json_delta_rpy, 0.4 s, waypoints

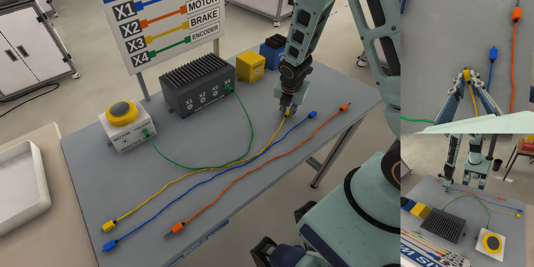R 412 -185 28, 12 -32 -94, -92 -38 1, 17. Base. Camera 59 392 651, 58 -30 -76, -56 -83 -9

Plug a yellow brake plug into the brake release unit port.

{"arm": {"position": {"x": 33.8, "y": -12.7, "z": 47.9}, "rotation": {"roll": 0.4, "pitch": 0.0, "yaw": 15.1}, "grip": 0.00}, "base": {"forward": 0.3, "left": 0.0, "turn_left": 0.0}}
